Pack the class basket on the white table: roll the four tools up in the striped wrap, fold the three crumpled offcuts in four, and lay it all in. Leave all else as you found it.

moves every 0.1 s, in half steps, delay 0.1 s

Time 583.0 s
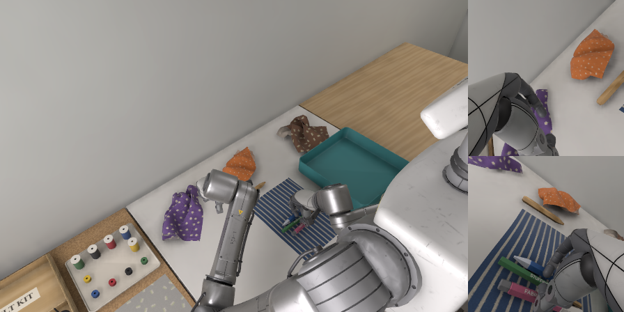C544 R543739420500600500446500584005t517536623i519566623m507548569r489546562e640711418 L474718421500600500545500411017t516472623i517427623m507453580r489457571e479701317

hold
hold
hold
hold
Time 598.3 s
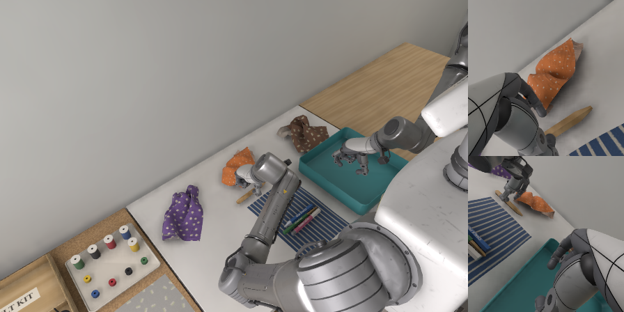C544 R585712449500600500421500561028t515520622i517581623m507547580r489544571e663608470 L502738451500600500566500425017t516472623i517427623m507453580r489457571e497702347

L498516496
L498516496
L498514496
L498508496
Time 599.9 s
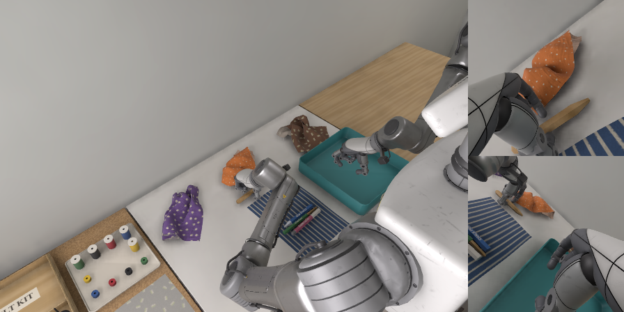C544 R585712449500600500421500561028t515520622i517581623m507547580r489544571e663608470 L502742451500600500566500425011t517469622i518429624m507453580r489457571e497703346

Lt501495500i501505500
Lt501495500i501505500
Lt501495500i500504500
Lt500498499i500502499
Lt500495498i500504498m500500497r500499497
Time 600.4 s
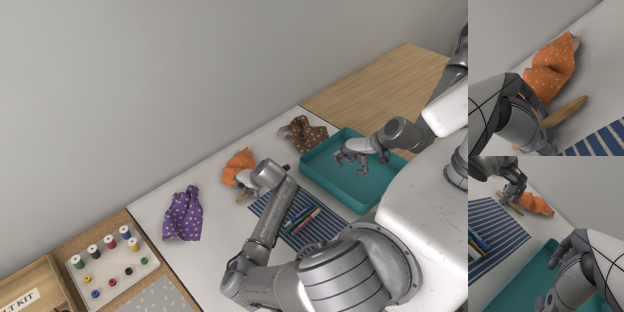C544 R585712449500600500421500561028t515520622i517581623m507547580r489544571e663608470 L502743451500600500566500425005t517464622i518434623m507453579r489456570e497703346

Lt501494498i501505498r500500497
Lm500500496r500500497
Lm500500497r500500497
Lt500495499m500500497r500500497
Lm500500497r500500497
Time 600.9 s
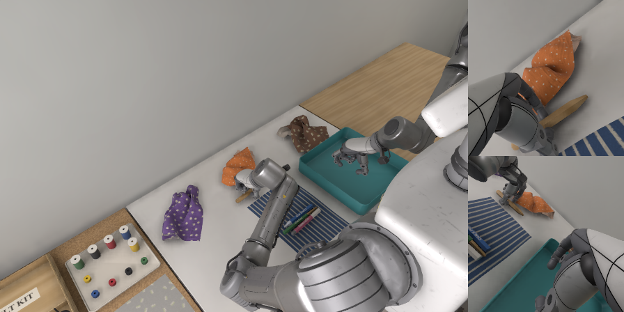C544 R585712449500600500421500561028t515520622i517581623m507547580r489544571e663608470 L502743451500600500566500425004t517463622i519433623m507453575r489456566e497703346

Lm500500497r500499497
hold
L500498497m500500497r500499498
L500496497
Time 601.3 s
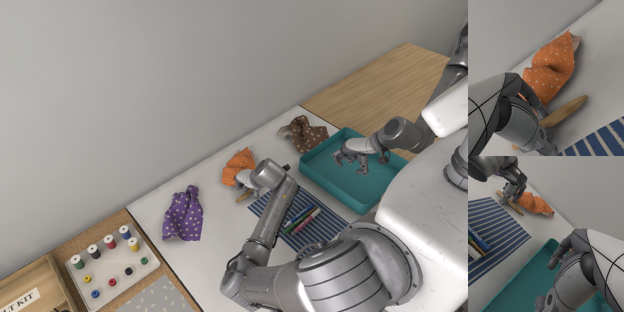C544 R585712449500600500421500561028t515520622i517581623m507547580r489544571e663608470 L502743451500600500566500425004t517463622i519433623m507453572r489455563e497703346

L500490497m500499498r500499498
L500484497
L500482497
L502480497
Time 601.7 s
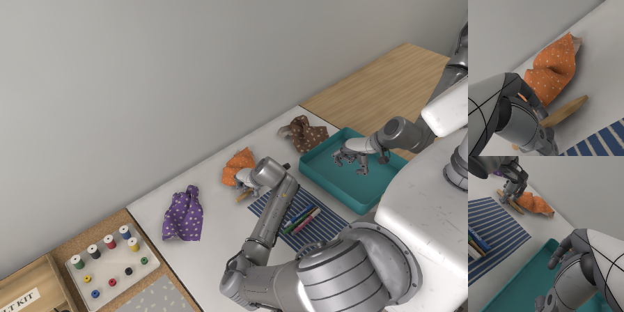C544 R585712449500600500421500561028t515520622i517581623m507547580r489544571e663607470 L502740451500600500566500425005t517463622i519434623m507452570r489454562e497702346

L507478495
L513478487
L522476479e498502496
L530474472
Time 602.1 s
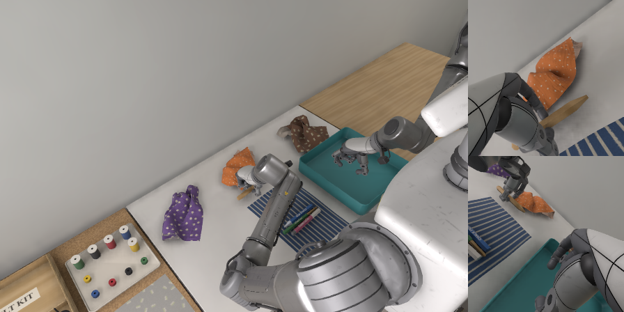C544 R585712449500600500421500561028t515520622i517581623m507547580r489544571e663608470 L505736449500600500566500425005t517463622i519434623m507452570r489454562e497703346

L534474470
L539476467
L546480465
L551484461
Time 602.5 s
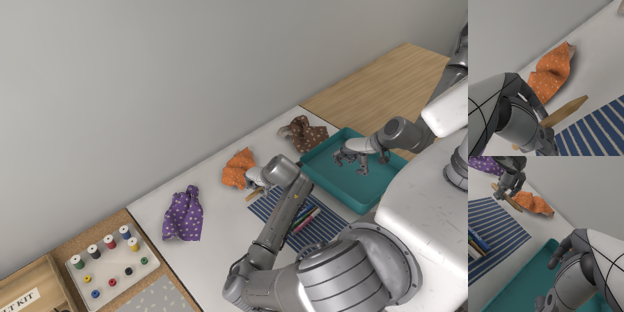C544 R585712449500600500421500561028t515520622i517581623m507547580r489544571e663608470 L513731442500600500566501425005t517463622i519434623m507452570r489454562e500705343

L556492458500502500500
L559496455e521514483
L560498453498502499500
L562498454498502499500
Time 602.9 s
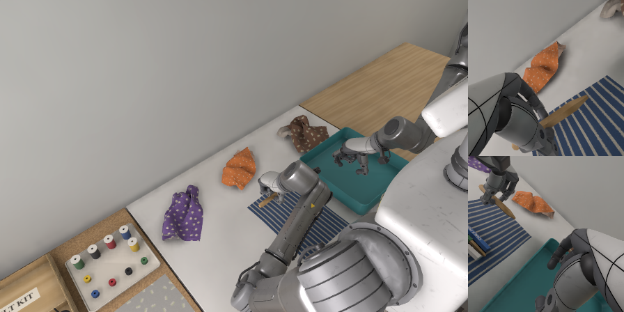C544 R585712449500600500421500561028t515520622i517581623m507547580r489544571e663607470 L525730433500600501565501424005t517463622i519434623m507452570r489454561e505709339

L562500454
L558502456500502500500
L552504460e521510486
L542508467498502499500
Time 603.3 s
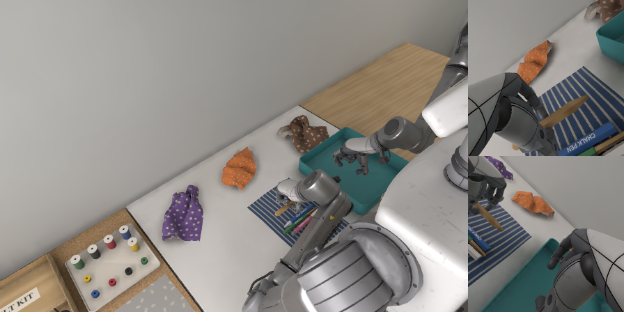C544 R585712449500600500421500561028t515520622i517581623m507547580r489544571e663608470 L538731425500600501565501424005t517463622i519434623m507452570r489454561e511712334

L529510477
L519514482
L514516486
L510512490
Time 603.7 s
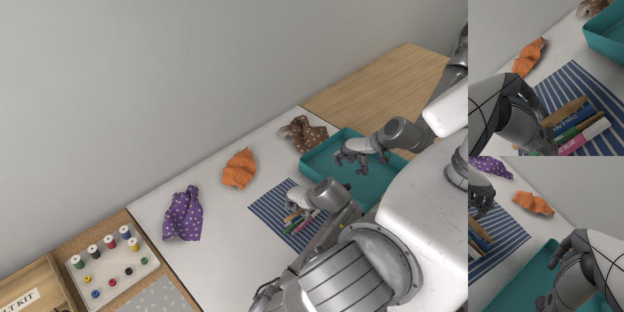C544 R585712449500600500421500561028t515520622i517581623m507547580r489544571e663608470 L543734421500600500564500423005t517463622i519434623m507452570r489454561e514714332

L505506494
L502502494
hold
hold
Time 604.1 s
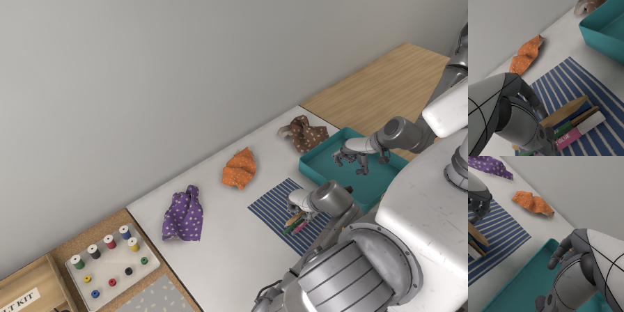C544 R585712449500600500421500561028t515520622i517581623m507547580r489544571e663608470 L543735420500600500564500423005t517463622i519434623m507452570r489454561e514714331

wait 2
L501502498
L502504497
L504508495
L502510494
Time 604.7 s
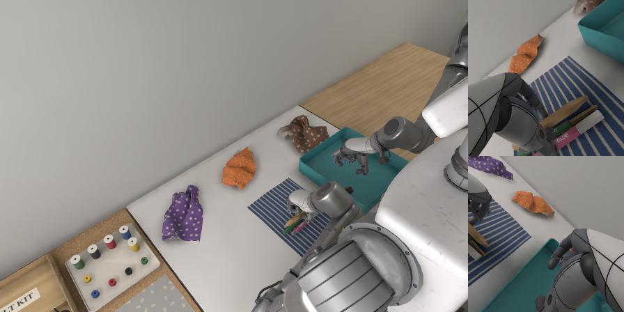C544 R585712449500600500421500561028t515520622i517581623m507547580r489544571e663608470 L544736420500600500564500423005t517463622i519434623m507452570r489454561e515714330

L502512494
L504512495
L504510495
hold
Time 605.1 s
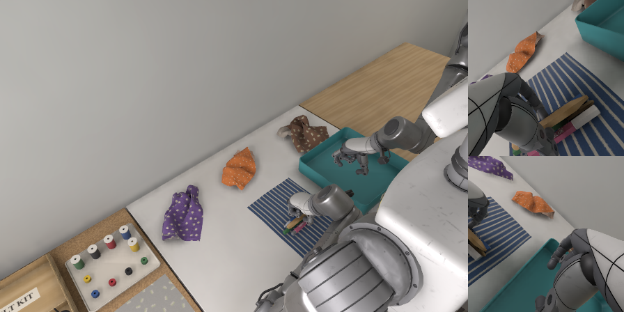C544 R585712449500600500421500561028t515520622i517581623m507547580r489544571e663608470 L545739419500600500564500423005t517463622i519434623m507452570r489454561e515715329

L500502497
L500500497
hold
hold
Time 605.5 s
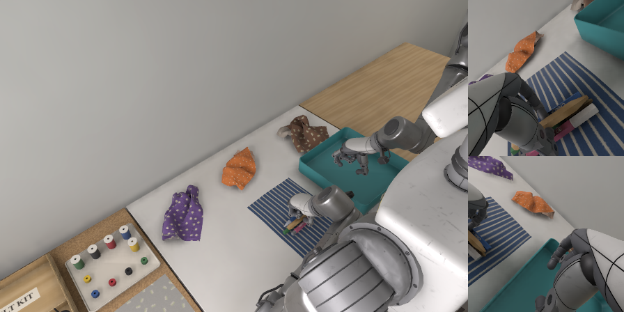C544 R585712449500600500421500561028t515520622i517581623m507547580r489544571e663608470 L545739419500600500564500423005t517463622i519434623m507452570r489454561e515715329

hold
Lt500496499i500504499
Lt500499500i500501500
Lt500501500i500499500
hold
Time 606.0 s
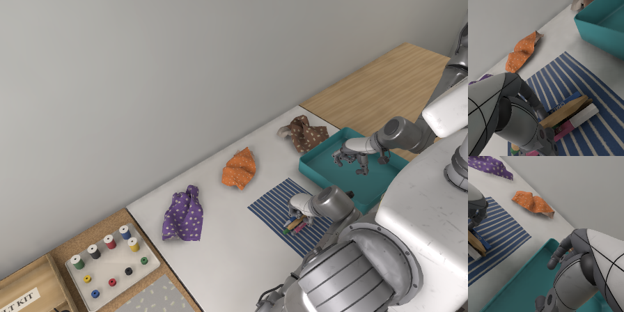C544 R585712449500600500421500561028t515520622i517581623m507547580r489544571e663608470 L545739419500600500564500423005t517464623i518433623m507452570r489454561e515715329

Lt500501500i500499500
Lt500501500i500499500
Lt500503500i500496500
Lt499507500i499494500m500501503r500501503
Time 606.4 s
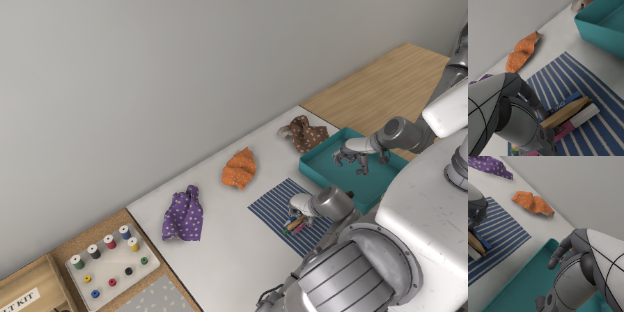C544 R585712449500600500421500561028t515520622i517581623m507547580r489544571e663608470 L545739419500600500564500423008t517466623i519432623m507452570r489454561e515715329

Lt499505499i499493500m500501506r500501506
Lm500501508r500502507
Li499496501m500500506r500501506
Lm500500504r500501504
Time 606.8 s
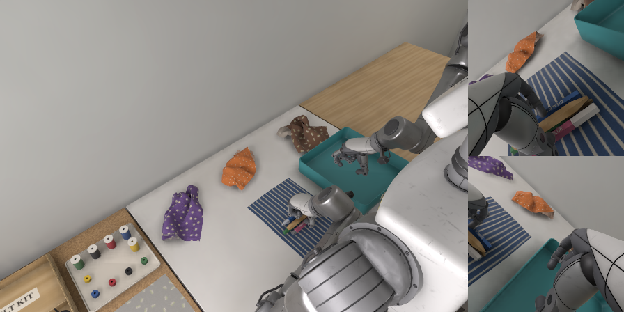C544 R585712449500600500421500561028t515520622i517581623m507547580r489544571e663608470 L545739419500600500564500423015t516470622i518425623m507453578r489456569e515715329

Li499499501
Lm500500502
hold
Li500500501
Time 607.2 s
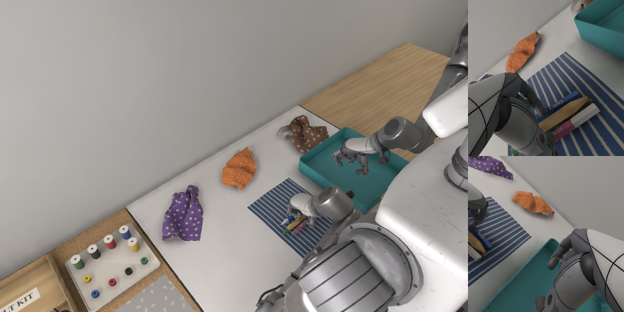C544 R585712449500600500421500561028t515520622i517581623m507547580r489544571e663608470 L545739419500600500564500423015t516470622i517425624m507453580r489457571e515715329

hold
Li500501500
hold
hold
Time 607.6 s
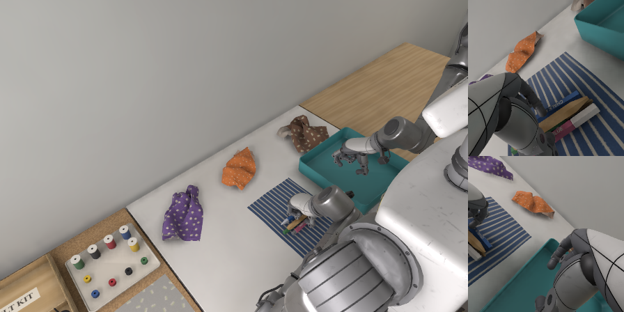C544 R585712449500600500421500561028t515520622i517581623m507547580r489544571e663608470 L545739419500600500564500423015t516470622i517426624m507453580r489457571e515715329

hold
hold
L500498497i500501500
L500494497
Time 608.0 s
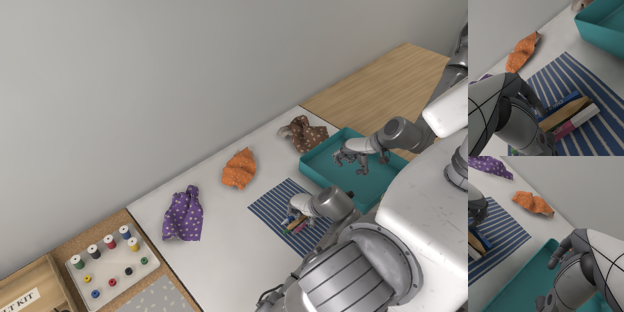C544 R585712449500600500421500561028t515520622i517581623m507547580r489544571e663608470 L545739419500600500564500423015t516470622i517426624m507453580r489457571e515715329

L500486497
L501478498i500501500
L501472498i500501500
L498470496t500503500i500498500e495494516
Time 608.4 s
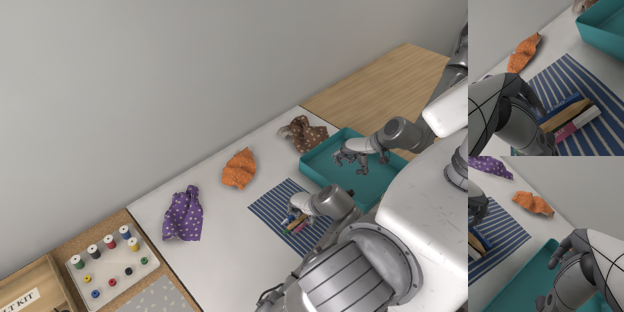C544 R585712449500600500421500561028t515520622i517581623m507547580r489544571e663608470 L545735419500600500564500423014t516470622i518427624m507453580r489457571e516715330

L495468491500502500500t499506501i499494500
L489472481500506500500t498509501i499491500
L482474468500510500500
L476476456499512502500t499505500
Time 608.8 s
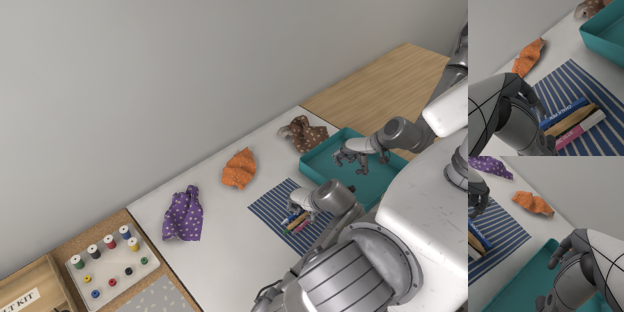C544 R585712449500600500421500561028t515520622i517581623m507547580r489544571e663608470 L542729416500600500561500421026t515478623i517419624m507453580r489457571e512714329

L473478450500514500500
L470480448500514500500
L468480447500514500500e452492457
L470480448500516500500
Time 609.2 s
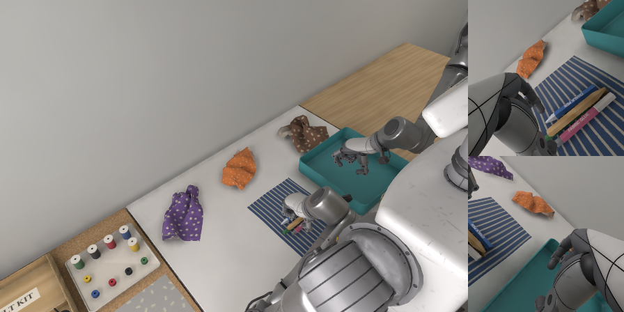C544 R585712448500600500421500561028t515520622i517581623m507547580r489544571e663608470 L537725407500600500554500416029t515481622i516418624m507453580r489457571e503713319

L473482453500514500500
L478484460500512500500
L487488472
L492494484499504502500
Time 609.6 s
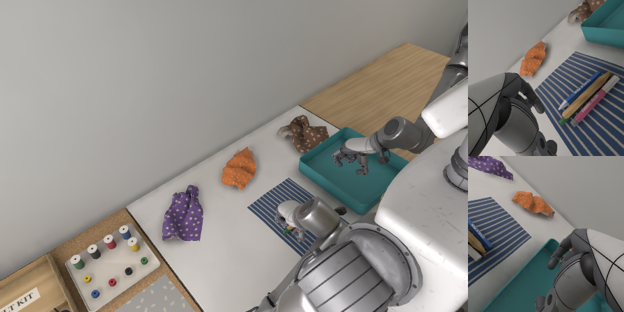C544 R585712448500600500421500561028t515520622i517581623m507547580r489544571e663607470 L532722398500600501545501411029t515481622i516418624m507453580r489457571e496711311

hold
L498498496
hold
hold
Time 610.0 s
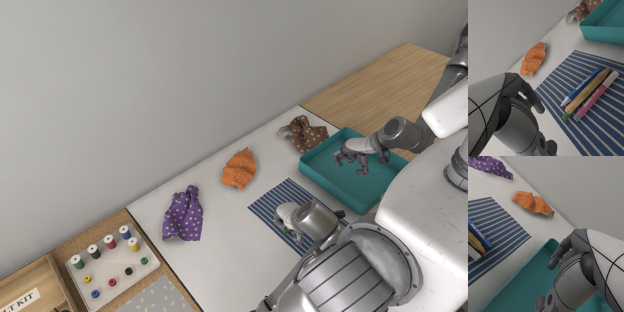C544 R585712449500600500421500561028t515520622i517581623m507547580r489544571e663608470 L531721396499600500544500410029t515481622i516418624m507453580r489457571e496711311

hold
Lt499502503i500496504m499500504r500500502
Lt498509509i502486510m499499521r500502514
Lt496521511i503476511m498477544r499489541
Lt495524507i507476506m500442548r498459557
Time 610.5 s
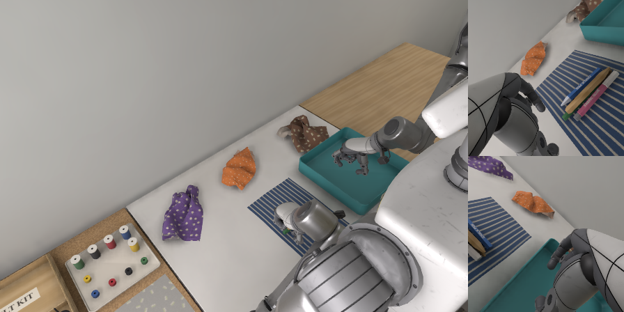C544 R585712449500600500421500561028t515520622i517581623m507547580r489544571e663608470 L531721396499600500544500410047t512490631i518403634m506451603r489459588e496711311

Lt497520502i506488502m501444532r499433544
Li505495500m502461510r501441519
Li502498500m501481501r501472503
Lr501488498
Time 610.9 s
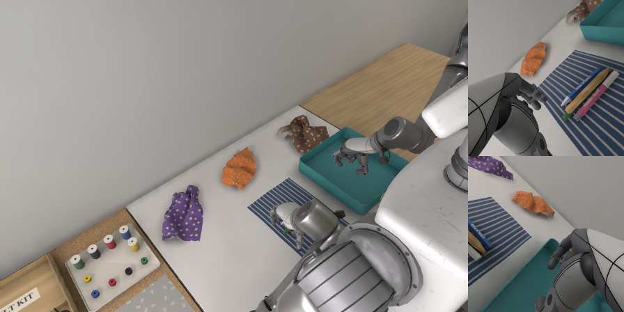C544 R585712449500600500421500561028t515520622i517581623m507547580r489544571e663608470 L531721396499600500544500410104t509510633i524388635m507390636r489392633e496711311

Lr500495499
hold
Rt499498502i501502503m500500504r500500501
Rt498490509i502514511m499504522r500498514
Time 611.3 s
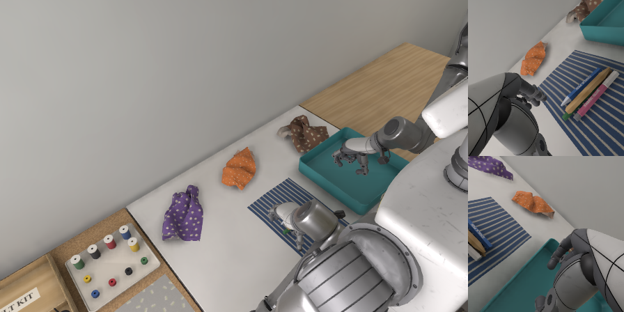C544 R585712449500600500421500561030t514519623i517583625m507547583r489543572e663608470 L531721396499600500544500410104t509510633i524388635m507387636r489387631e496711311

Rt495479512i504525512m498528546r499510541
Rt495476508i504526506m499554548r498541557
Rt497480502i506515501m501553531r499568544
Ri505505500m502534510r501560519
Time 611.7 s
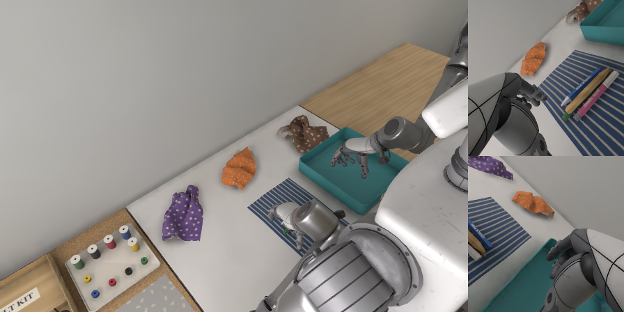C544 R585712449500600500421500561091t509495634i521611635m505593635r488579630e663608470 L531721396499600500544500410104t509510633i524388635m507387636r489387631e496711311

Rm501515500
Ri501500500m500511500r501511498
hold
B499499500
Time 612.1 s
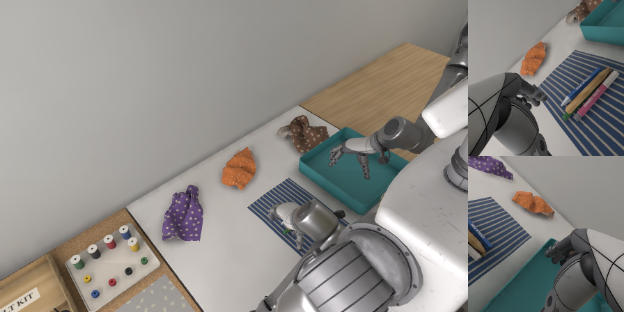C544 R585712449500600500421500561104t509490633i525610636m506613636r489613631e663608470 L531721396499600500544500410104t509510633i524388635m507387636r489387631e496711311

B493493500
B483483500
L507498498500500500500 B473473500
B468468500
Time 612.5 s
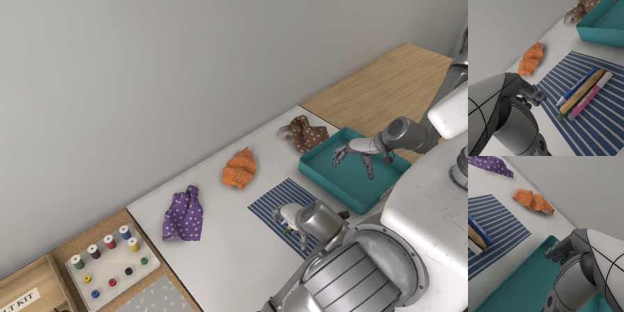C544 R593712447501600501421500561104t509490633i525610636m506613636r489613631e672608469 L539722395500600500544500410104t509510633i524388635m507387636r489387631e505711310

L508496499 B470469500
B478478500
B490490500
hold
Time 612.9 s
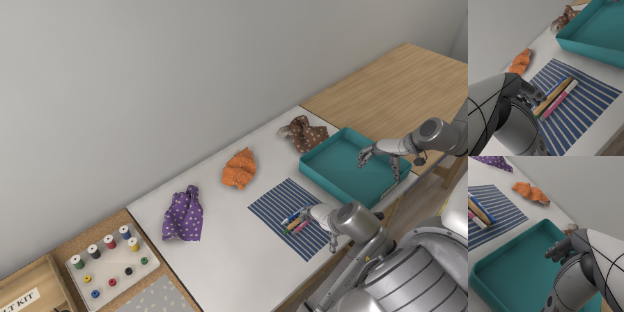C544 R609712446500600500421499561104t509490633i524610636m506613636r489613631e685608468 L555721394499600500544500410104t509510633i524388635m507387636r489387631e518711308

hold
hold
hold
hold
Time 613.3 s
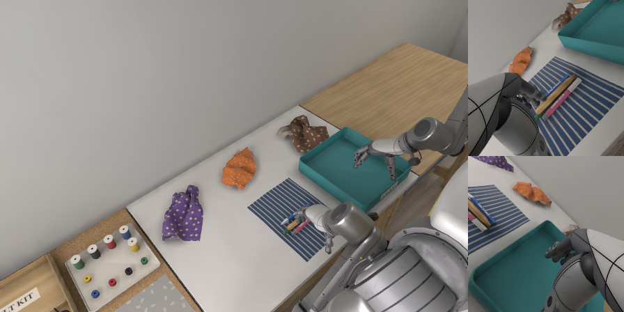C544 R607712446500600500421500561104t509490633i524610636m506613636r489613631e685607468 L553721394500600500544500410104t509510633i524388635m507387636r489387631e518711308

hold
hold
hold
hold
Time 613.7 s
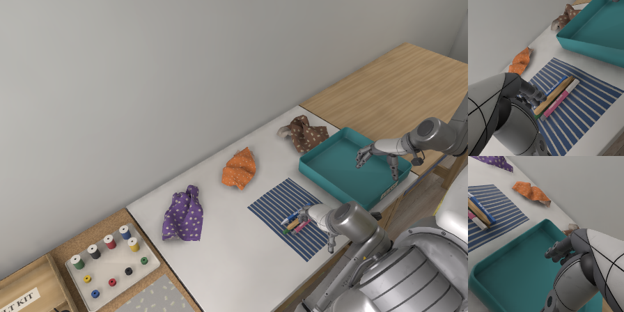C544 R607712446500600500421500561104t509490633i524610636m506613636r489613631e685608468 L553721394500600500544500410104t509510633i524388635m507387636r489387631e518711308

hold
hold
hold
hold
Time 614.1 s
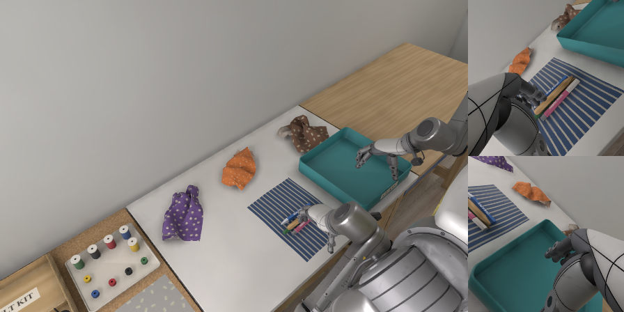C544 R607712446500600500421500561104t509490633i524610636m506613636r489613631e685608468 L553721394500600500544500410104t509510633i524388635m507387636r489387631e518711309

hold
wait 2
R498498496t501505501i500499500m500496500r500496500 L498500499t501495501i500503501m500504500r500503500
R492500494t501509501i500496500m500493500r500493500 L494500498t501492501i500506501m500507500r500507500
R482502491500502500500t502511500i500493499m500490499r500490500 L488500498501498498500t502489500i500509500m500510499r500510500
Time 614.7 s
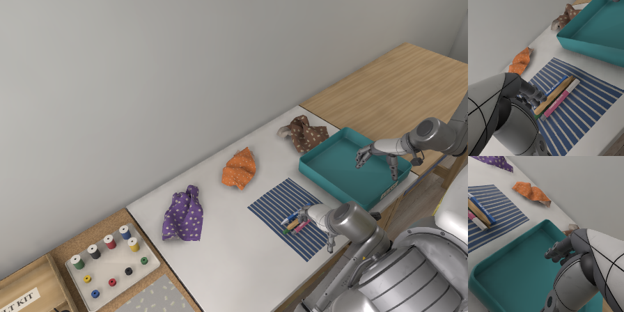C544 R606713446500600500421500561093t510497634i524603637m506608636r489608631e684608468 L552721394500600500544500410095t510504634i524393636m507392636r489392631e517711308

R473502486499502502500t502510500i501496499m500489500r500489500e459510516 L483502499502496497500t502490500i500510500m500511500r500511500
R465504483499502502500t502509500i501497498m500489500r500489500e448512520 L478504498502496497500t502491500i501509499m500511500r500511500
R462506480499502502500t502509500i500496499m500489500r500489500e443514521 L477504500502496497500t502491500i501509500m500511500r500511500
R459506480499502502500t502510500i500493500m500489500r500489500e445520518 L476504501502496497500t502490500i500510500m500511500r500511500
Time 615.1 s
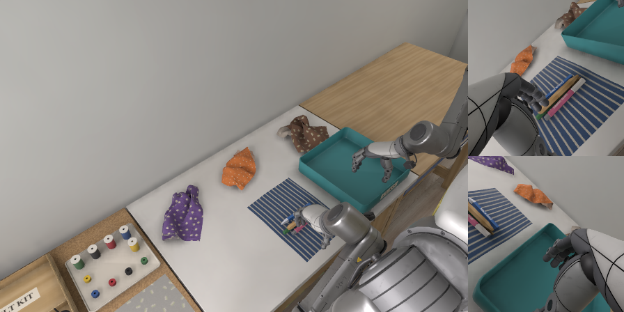C544 R599714442499600499422500563071t512509634i525598636m506594635r489594631e674611472 L548722395502600501547500412070t512492634i525405636m507406635r489406631e516710305

R461504482499502502500t502511500i500491500m500489500r500489500e457528512 L476504501502496497500t502489500i500510500m500511500r500511500
R462504480499504502500t502510500i500489500m500489500r500489500e467538510 L474504500501496498500t502490500i500511500m500511500r500511500
R462506480500504503500t502509500i500490500m500489500r500489500e473546509 L477504500501496498500t502490500i500511500m500511500r500511500
R459506481500502503500t501508500i500490500m500495500r500495500e469546506 L474504500504496498500t501492500i500507500m500505500r500505500
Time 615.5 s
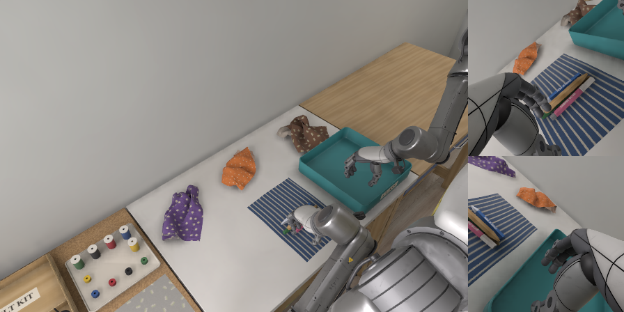C544 R591715439498600498423500564049t513519634i525587636m506582635r489582631e667618474 L544723395504600502549500413047t513481634i525417636m507418635r489418631e513709303

R459506481499502502500t500502500i500490500m500495500r500496500 L474504500504496498500t500498500i500505500m500505500r500505500
R459506480499502502500t500502500i500494500 L476504501502496497500t500498500i500504500
R462506480500502503500t500499500i500499500m500499500 L477504500502496497500m500502500
R465508480500504503500t500506499i500498499m500498499 L480504499502496497500t500492499i499505499m500503499
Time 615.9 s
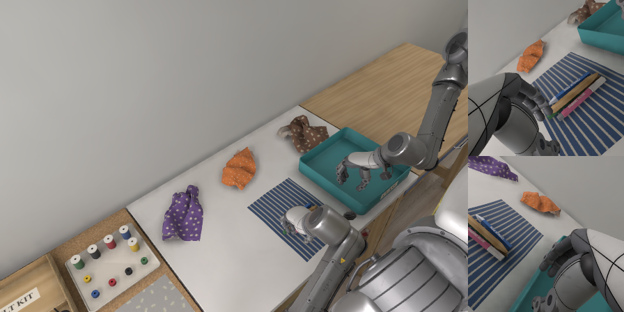C544 R583717436497600497424500565039t514523634i525578636m506577635r489578631e658625476 L538725396506600504552501414038t514477634i525423636m507423635r489423631e511707299

R467510477498504503500t500501500i500498500m500499500e455524502 L486506499501496498500t500499500i500501500m500501500
R474514472498504503500t500501500i500498500e453524501 L497506498i500499500
R478518470t500506499i500495499m500498500e456532498 L505506497501498498500m500499500
R483522466499504502500t500500501i500499500m501500500e461542495 L511508496t500501500m500499500
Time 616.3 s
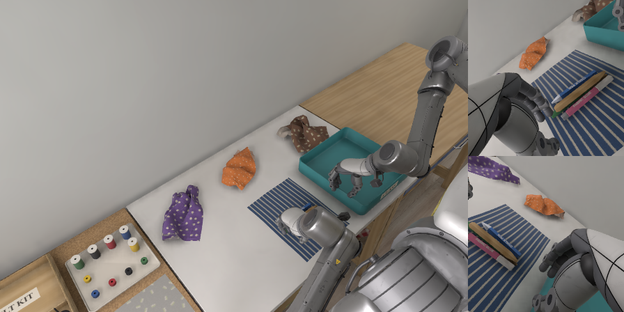C544 R577720430495600496426499567034t515526634i525576635m506576635r489578631e648631476 L537726396507600505554501416035t514475634i525424635m507424635r489423631e511708298

R486524466499504502500t500499500i500501500e464542494 L512510494
R486524466499504502500m500501500 L514508496
R486522466499504502500i500501500 L514508496
R486524466499504502500 L512508494
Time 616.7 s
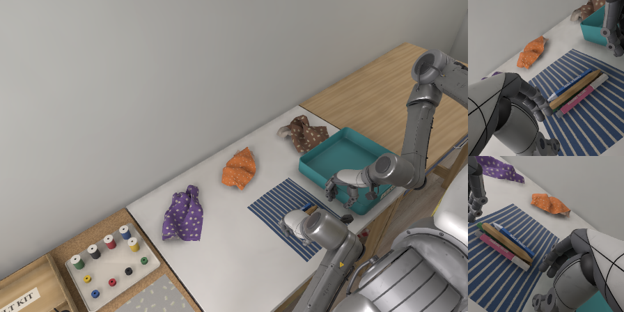C544 R573726423494600495428499570036t514525634i525577635m506576635r489578631e641640474 L540728396507600505554501416036t514475634i525423635m507423635r489423631e513709297

R488524467499504502500 L513510493
R492524471e476534489 L515514494
R496524476e480528489 L515518494
R501524480e486528489 L513520493
